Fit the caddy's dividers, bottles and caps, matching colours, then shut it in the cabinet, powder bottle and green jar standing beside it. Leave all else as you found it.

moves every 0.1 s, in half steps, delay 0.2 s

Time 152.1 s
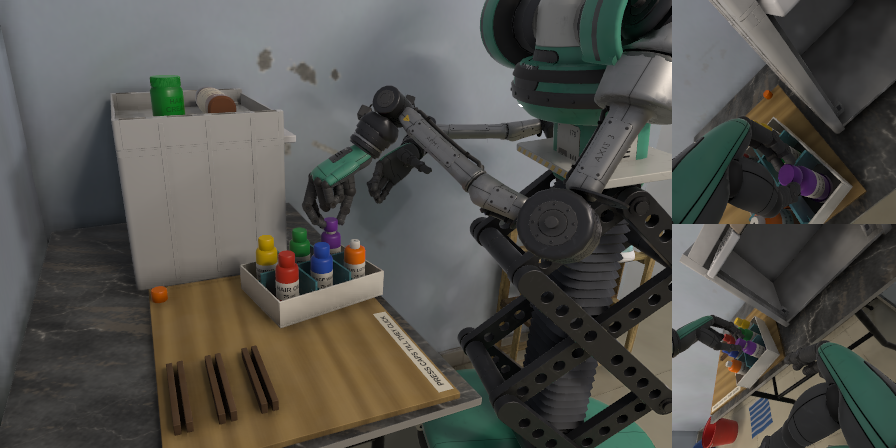C522 R535578513512520403407537496096t515488623i521606624m504606625r487607622l472604602e637554559 L498582463501600499597499524019t516470624i524437626m506436625r490458556l478458551e575564409

L500498500t500502500i500498500m500498500
L498482499t500502500i500498500m500498500
L496466499500502500500t500504500i500495500m500496500r500500501l500501501
L487472501502512501500t500503500m500497500r500502503
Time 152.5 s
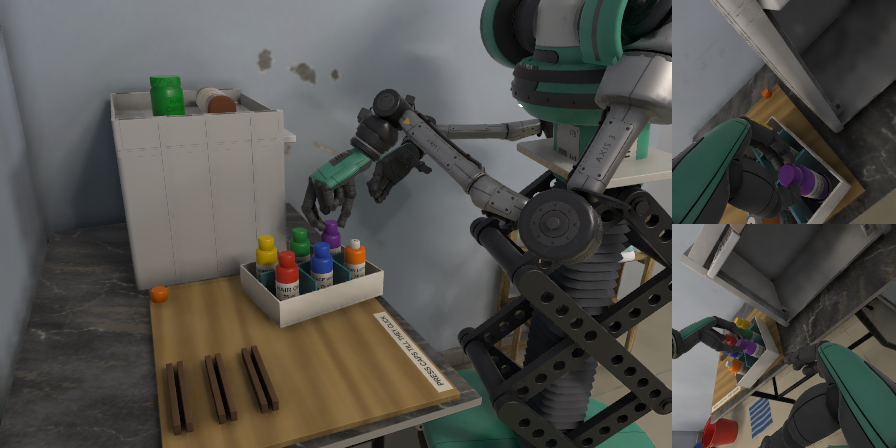C522 R535578513512520403407537496096t515488623i521606624m504606625r487607622l472604602e637554559 L498583463501600499597499524023t515473625i524435626m506434625r490458556l478458551e575564409

L477490501500522500500r500501506l500501504
L477502498500524500500l501501503
L481504499500518500500r500500503l501501506
L488504499500510500500r500500502
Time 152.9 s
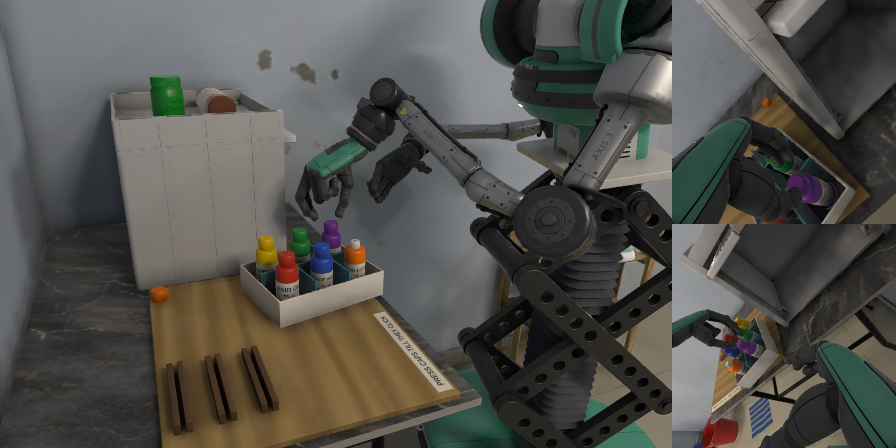C522 R535578513512520403407537496096t515488623i521606624m504606625r487607622l472604602e637554559 L495579463501600499599499515030t515476625i524431626m506431625r490460559l478460553e572562408

Lr500500502l501500504
L500506500r500500502l500500502
L502510501r500500502
L502518501r500500502
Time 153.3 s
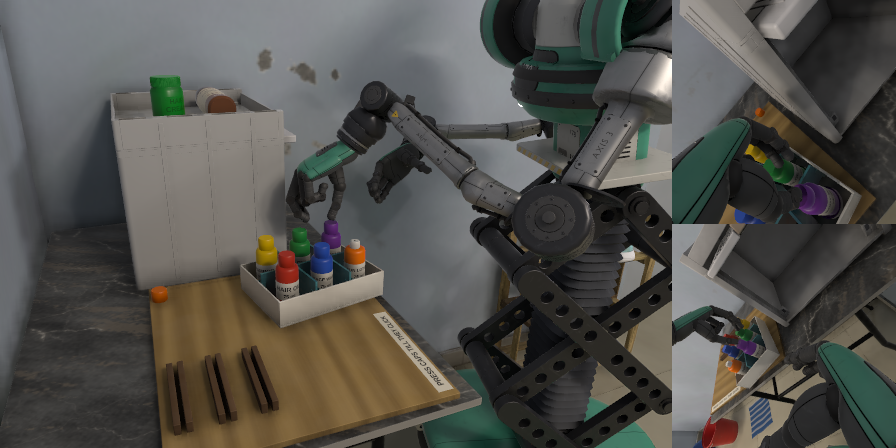C522 R535578513512520403407537496096t515488623i521606624m504606625r487607622l472604602e637554559 L493579463501600499600499507031t515476625i524430626m506431625r490460563l479461558e571561406

L500528500500500497500
L501538498
L500546497499500494500e509504492
L500548497t501500501
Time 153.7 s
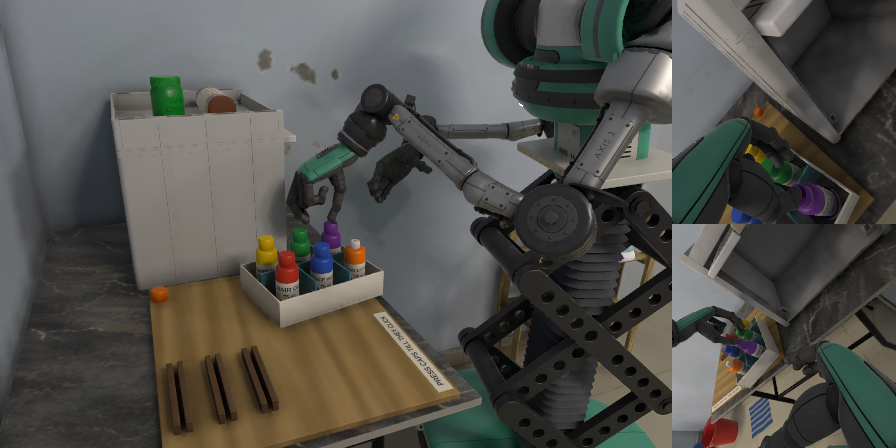C522 R536578513512520403407537496096t515488623i521606624m504606625r487607622l472604602e637554559 L493580463501600500600499506031t515476624i524430626m506431625r490460566l478461560e572561406

L501544496t502500501
L501526496496498502500
L502508497497498508500t503503502i500498500m500498500
L502496497
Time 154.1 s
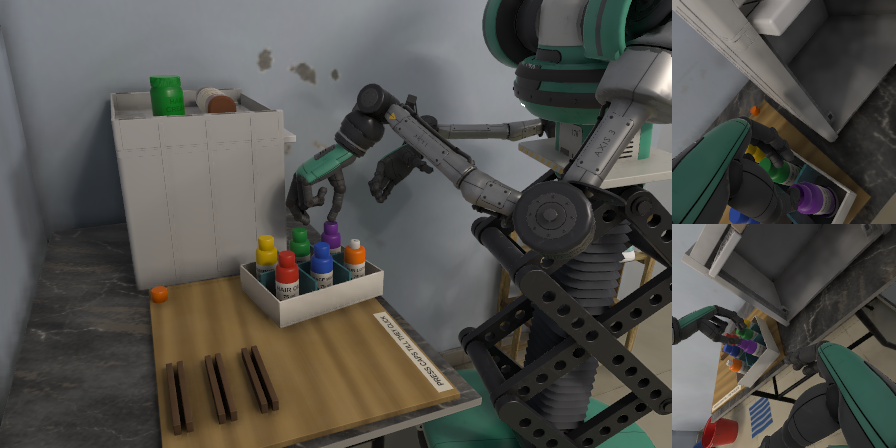C522 R536578513512520403407537496096t515488623i521606624m504606625r487607622l472604602e637554559 L493581464504600501600496506030t513475623i524430626m506431625r490460566l478461560e571561406

L508490499
L520492500t501503501
L530496500t499500499
L527500500
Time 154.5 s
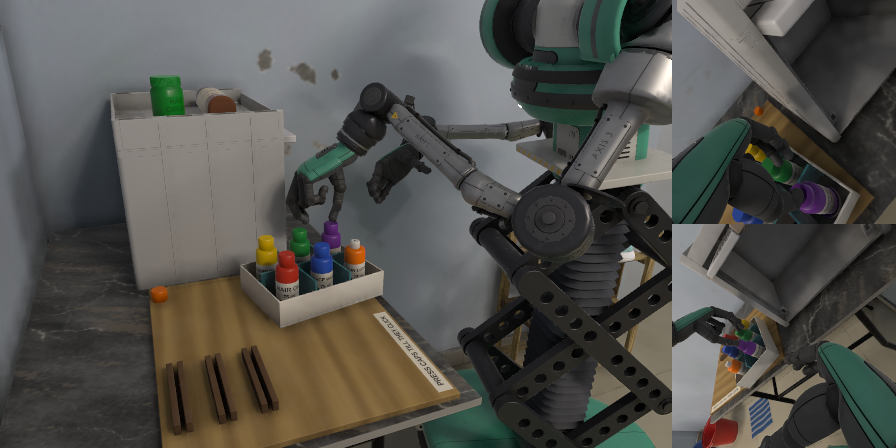C522 R535578513512520403407537496096t515488623i521606624m504606625r487607622l472604602e637554559 L493580463501600500600499507034t516478625i524429626m506429625r490460566l478461560e571562406

L517506500
L507516500
L500524500500500497500t500497500i500504500m500502500
L500522500t500492500i500509500m500508500
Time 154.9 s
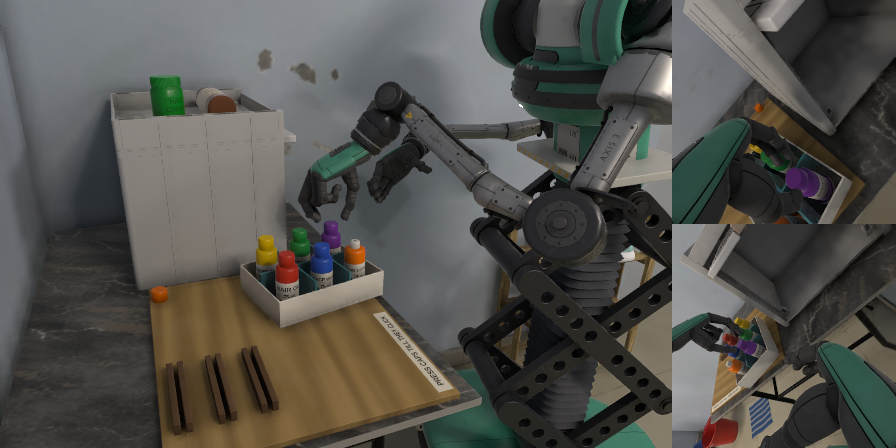C522 R535578513512520403407537496096t515488623i521606624m504606625r487607622l472604602e637554559 L498580463500600500600500507034t515478624i524429626m506429625r490460566l478461560e575563404

L500512500500502500500t500489500i500513500m500512500
L500504500500502503500t500489500i500507500m500511500
Lt500500499m500501500
Lt500494498i499503498m500501498r500500499l501500499
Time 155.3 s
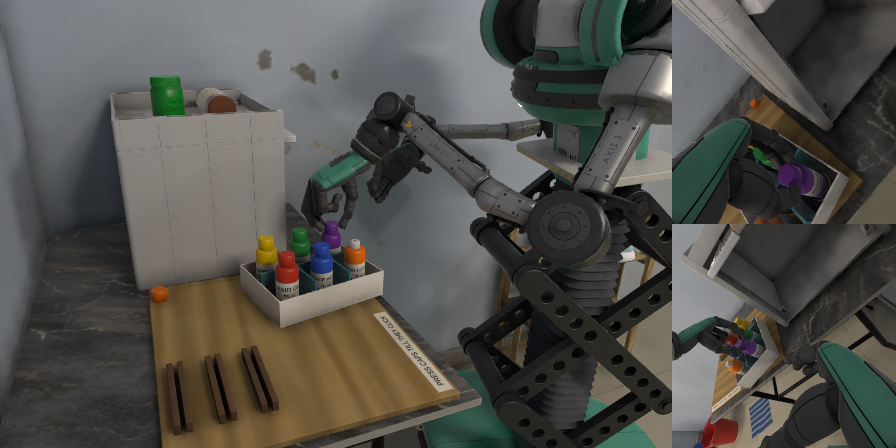C522 R535578513512520403407537496096t515488623i521606624m504606625r487607622l472604602e637554559 L498584463501600499600499506021t515472624i524437626m506435626r490460566l478461560e576563404

L500500500t501488496i498506498m500504497r500500497l501500497
L500494500t501484496i498507498m500506497
L500488500t501490497i499505498m500504498r500500497l501500497
L500488500r500500497
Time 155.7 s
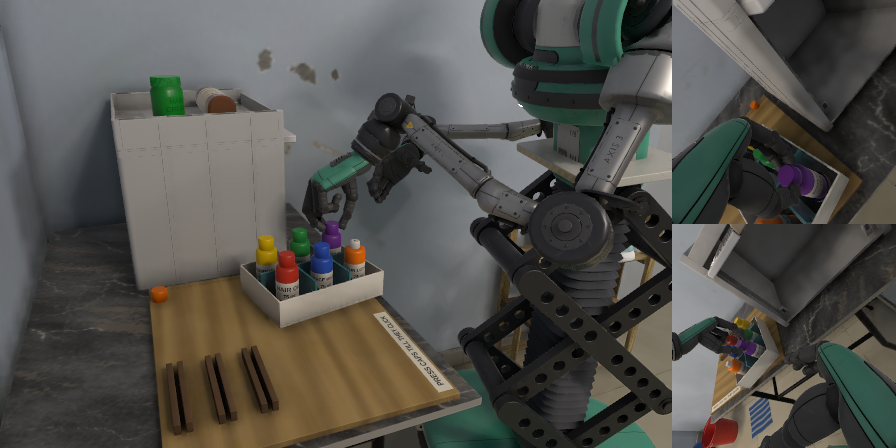C522 R535578513512520403407537496096t515488623i521606624m504606625r487607622l472604602e637554559 L498584463500600500600500506020t515472624i524438626m506436625r490460565l479461558e576563404

Ll500500498
Lt501491498i499505499r500500497l500500498
Lt501489498i499506499l500500498
L500500500t501487497i499507498m500506498r500499497l500499498
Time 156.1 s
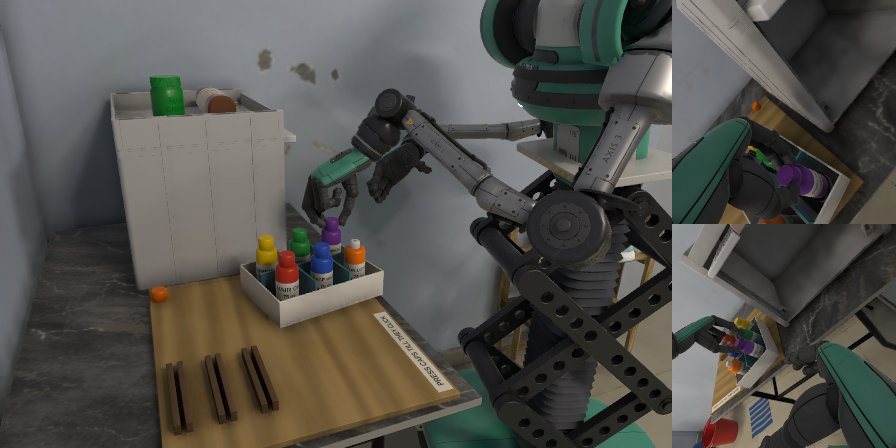C522 R535578513512520403407537496096t515488623i521606624m504606625r487607622l472604602e637554559 L498582463500600500600500506019t515471624i524438625m506436625r490460561l479461555e576563404

L500504500l500499498
L500510500t501490497i499505498m500505498
L500510500t501497499i499501499m500502499r500501501l500501500
Lt500501500i500499500m500499500l500501501
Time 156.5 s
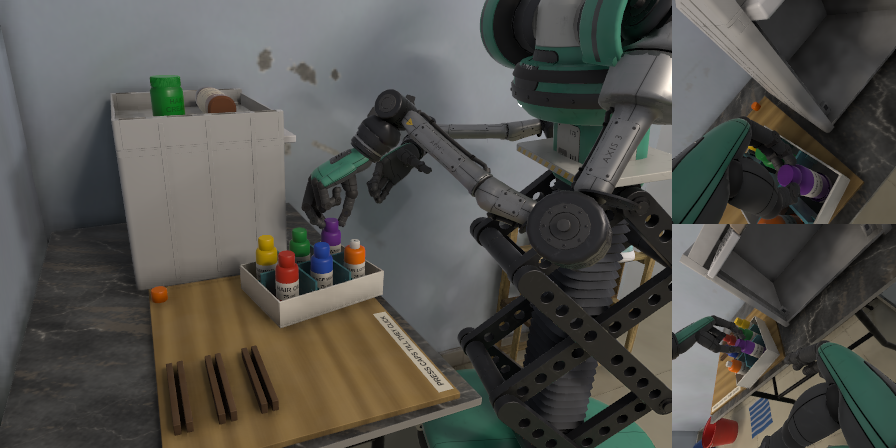C522 R535578513512520403407537496096t515488623i521606624m504606625r487607622l472604602e637554559 L498583463500600500600500506019t515471624i524439625m507436625r490459558l478460552e576563404

L500500500t500501500i500498500m500498500
L500496500t500502500i500498500m500498500
L500478500t500502500i500498500m500498500
L497456500t500503500i500497500m500498500
L482440494t500504500i500493500m500496500r500500502l501500502e468484503
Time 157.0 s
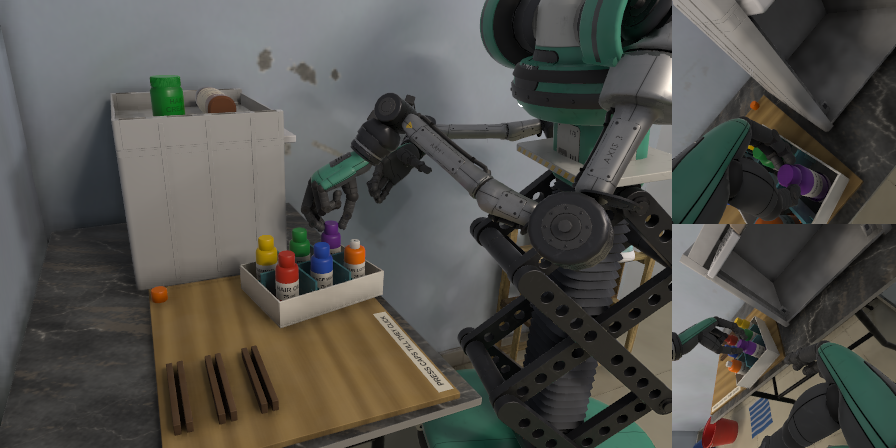C522 R535578513512520403407537496096t515488623i521606624m504606625r487607622l472604602e637554559 L498584463500600500600500506023t515473624i524436625m507434625r490460559l478461553e576563404

L462438487500502503500
L434460479500506503500r500499504l500500504
L411486472502506504500r500500504
L402498468501506506500i499500500r500499503l500500503
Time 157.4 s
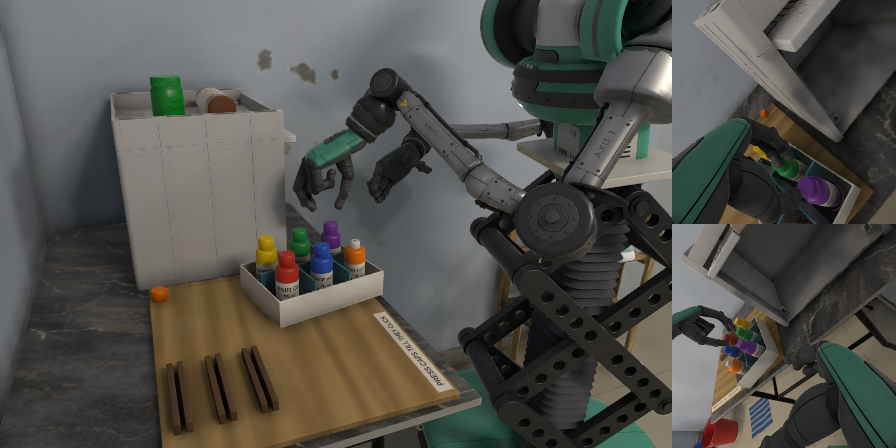C522 R535578513512520403407537496096t515488623i521606624m504606625r487607622l472604602e637554559 L494573462499600500600501506032t515477624i524430625m507430625r490460560l479461555e570560405

L401500466502506507500r500500502
L401500466502506507500r500500502l501500502
L402500468502508507500
L401500466502508507500
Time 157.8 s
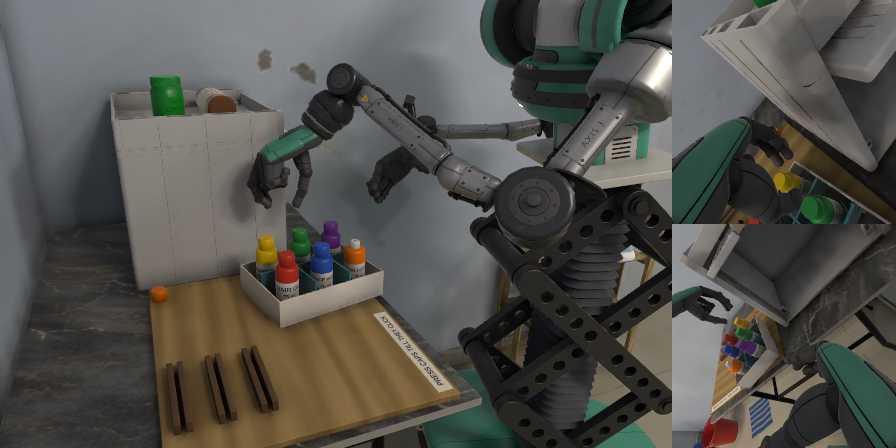C522 R535578513512520403407537496096t515488623i521606624m504606625r487607622l472604602e637554559 L475571456497600501600503501034t515478624i524429625m507429625r490459564l478461558e562555405

L401500466501506508500
L401500466501506508500e454454508
L402500468502506507500e449440502
L402502465502506507500e449432512
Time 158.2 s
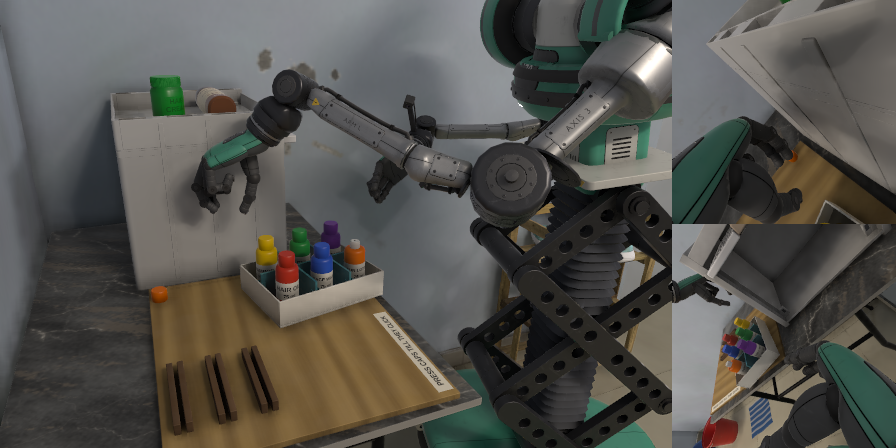C522 R535578513512520403407537496096t515488623i521606624m504606625r487607622l472604602e637554559 L454571449493600502600507495034t515478624i523429625m507429625r490460566l479461560e553548407

L405508467501506508500e452432532
L428538477e465450541
L455566484499502504500e475466544
L479572492
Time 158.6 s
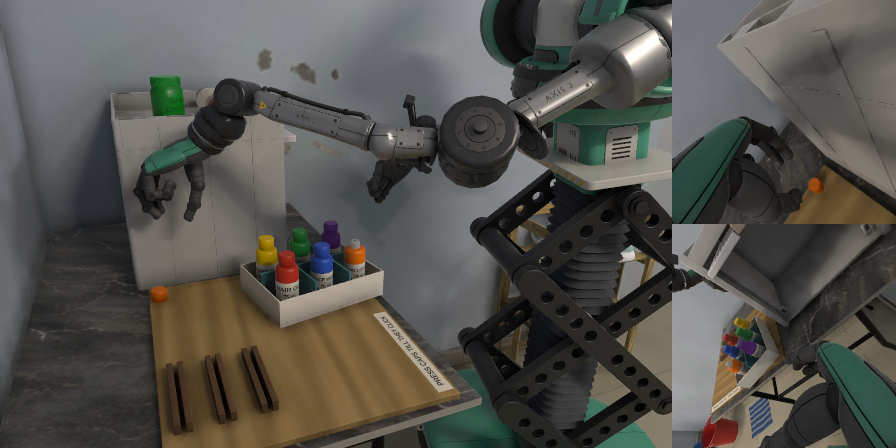C522 R535578513512520403407537496096t515488623i521606624m504606625r487607622l472604602e637554559 L433572442490599504599511490034t515478624i523429625m507429625r490460566l479461560e542533411

L492554497
L500532500
L501512498
hold
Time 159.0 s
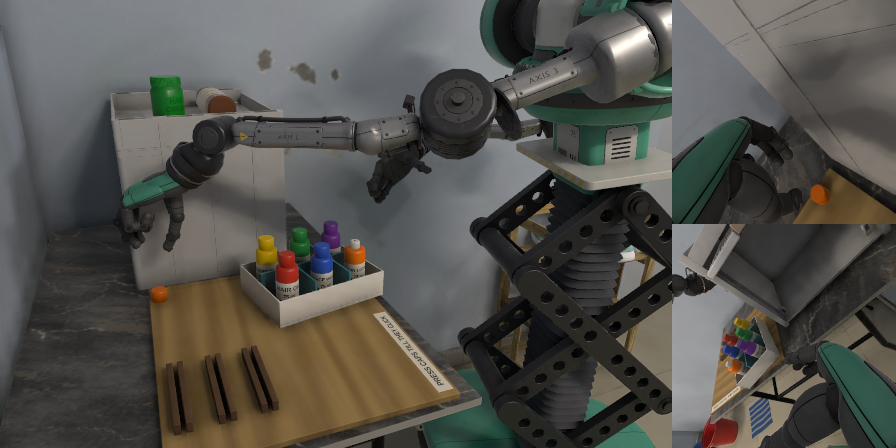C522 R535578513512520403407537496096t515488623i521606624m504606625r487607622l472604602e637554559 L427584440488599504599512489034t515478624i523429625m507429625r490460566l479461560e538528418

hold
R500500500 L500502500
R500512500e500506507 L500514500e500520503
R500528500e499516514 L499532502e502552501
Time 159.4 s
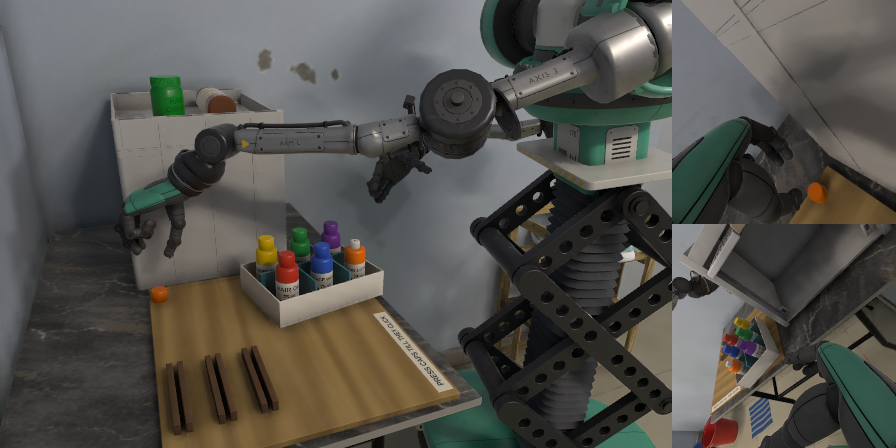C522 R535578513512520403407537496096t515488623i521606624m504606625r487607622l472604602e637554559 L427586439488599504599513489034t515478624i523429625m507429625r490460566l479461560e539528419

R500540500e500526517 L500548500501500498500e504578498
R500536500e499526514 L498538499e502578497
R500524500e500518510 L498518499e504558501
R500506500e500506507 L498498499499500502500e504528505
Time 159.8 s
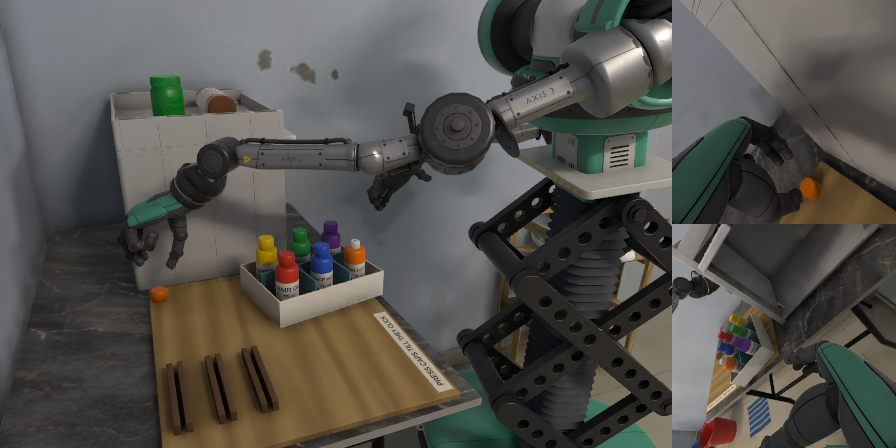C522 R535584513512520403407537496096t515488623i521606624m504606625r487607622l472604602e637557561 L427593440488599504599512489034t515478624i523429625m507429625r490460566l479461560e539537419

L500492500e502506504
Le502496501
L502502501500500500500
hold
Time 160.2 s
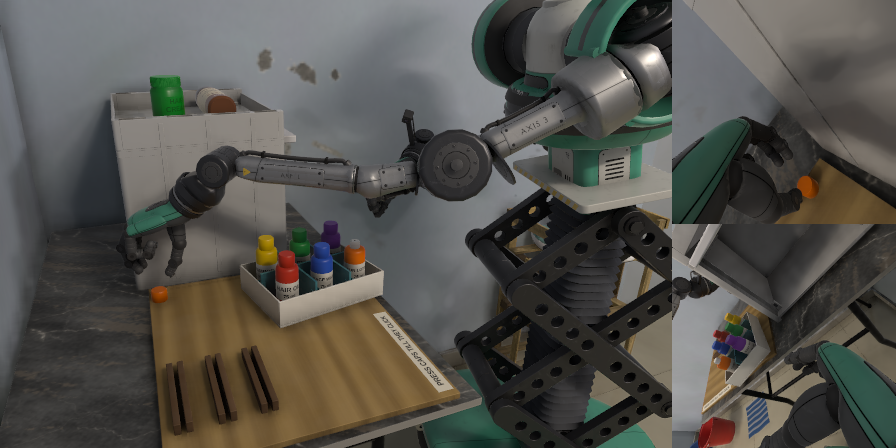C522 R535586513512520403407537496096t515488623i521606624m504606625r487607622l472604602e636559563 L427594439488599504599513489034t515478624i523429625m507429625r490460566l479461560e539545419

L501508498
L501526498
L502544501
L500550503
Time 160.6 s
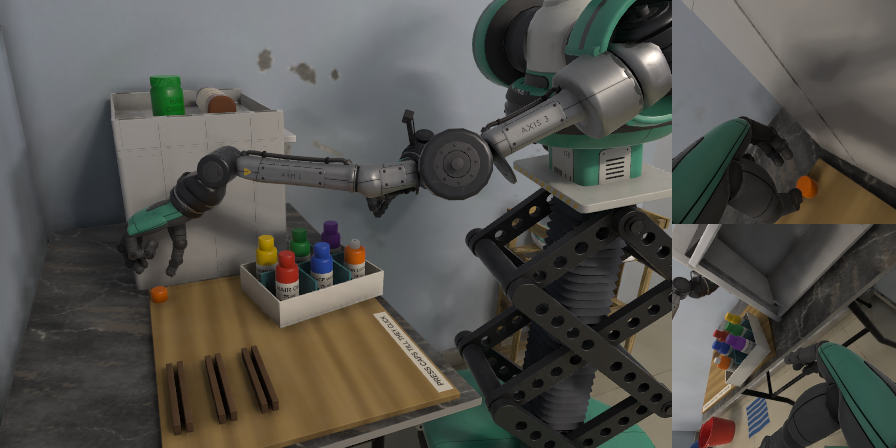C522 R535587513512520403407537496096t515488623i521606624m504606625r487607622l472604602e636559563 L427595439488599504599513489034t515478624i523429625m507429625r490460566l479461560e539545419

L500542500
L501522498
hold
hold
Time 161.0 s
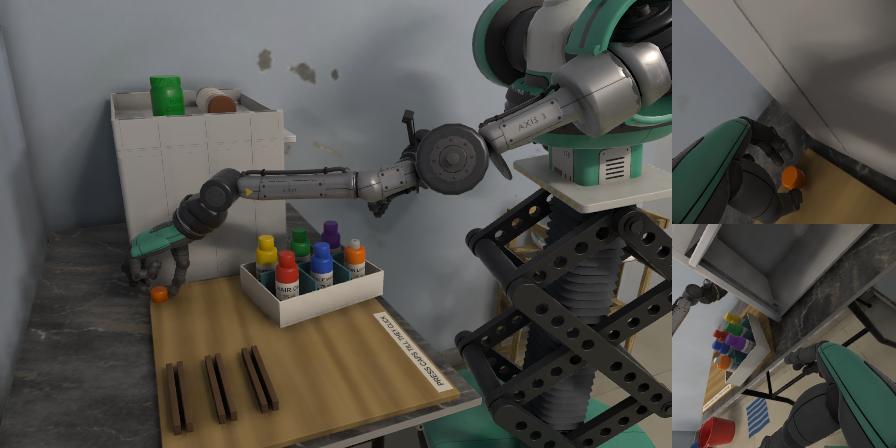C522 R535587513512520403407537496096t515488623i521606624m504606625r487607622l472604602e636559563 L427604440488599504599513489034t515478624i523429625m507429625r490460566l479461560e538544422

Lt500497500i500504500m500504500
Lt500491500i500509500m500509500
Lt500489500i500512500m500512500
Lt500489500i500508500m500505500
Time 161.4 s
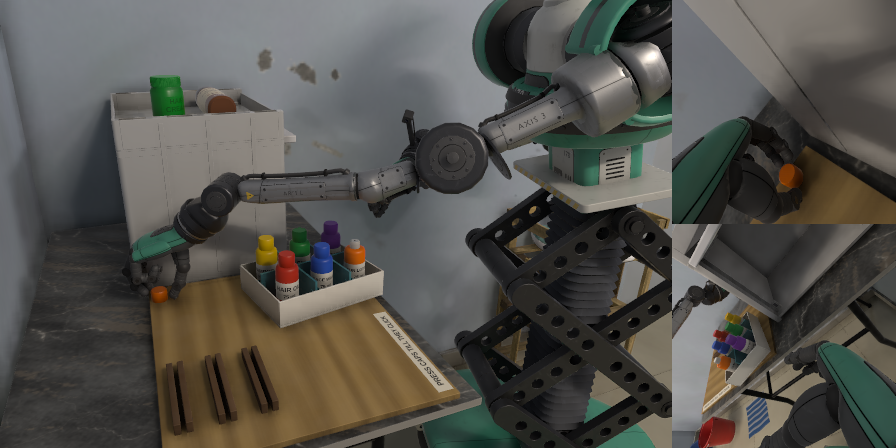C522 R535587513512520403407537496096t515488623i521606624m504606625r487607622l472604602e636559563 L427605440488599504599513489030t515476624i523431625m507432625r490460566l479461560e538544422

Lt500499499i500501499m500501499
L500502500t501493497i499502498m499503497r500500499l500500499
Lt502487496i499505498m499506497r500500497l500500497
Lt502485496i499507498m499507498
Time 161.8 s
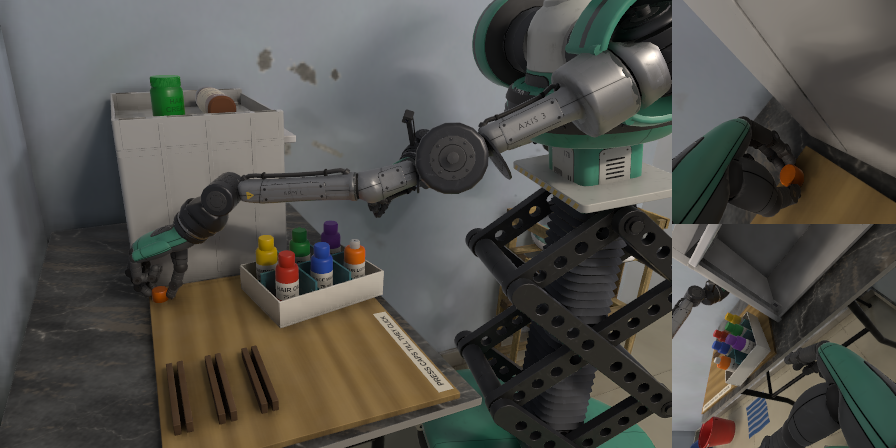C522 R535587513512520403407537496096t515488623i521606624m504606625r487607622l472604602e636559563 L427605439488599504599513489021t515472625i524437626m507436626r490460566l479461560e538544422

Lr500500497l501500497
Lt501487496r500500497
Ll501499498
Li499508498r500500497l500500498
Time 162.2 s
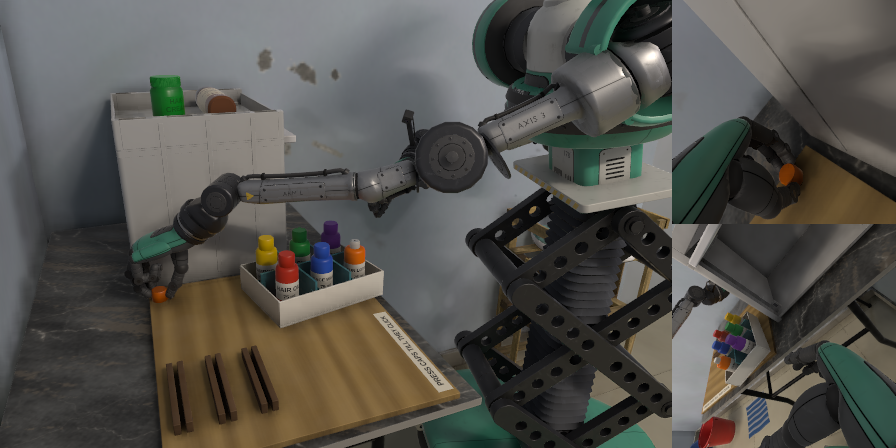C522 R535587513512520403407537496096t515488623i521606624m504606625r487607622l472604602e636559563 L427605439488599504599513489019t515470624i524437625m506437625r490460562l479461556e538543422

hold
L500492500r500499497l500500498
L500470500
L500442500
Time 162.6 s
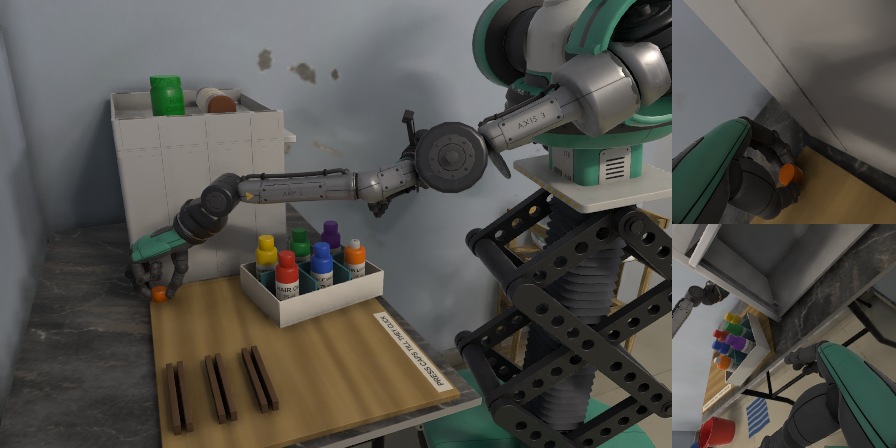C522 R535587513512520403407537496096t515488623i521606624m504606625r487607622l472604602e636559563 L427605440488599504599513489018t515470624i524437625m506437625r491460559l479461554e538543422

L501416498r499499498l500499499
L506400499
L526398502
L550414502t500487497r500498499l500499499e525530449
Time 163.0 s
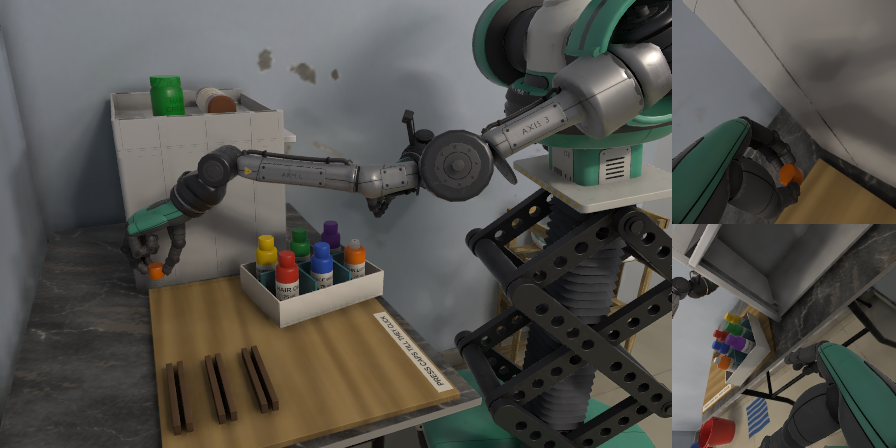C522 R535587513512520403407537496096t515488623i521606624m504606625r487607622l472604602e636559563 L427591439487599504599513489018t515470624i524437625m506437625r490459557l479460552e540546419

L581448505500500500500e541540421
L603480509e557548423
L613498511e566552441
L613502511
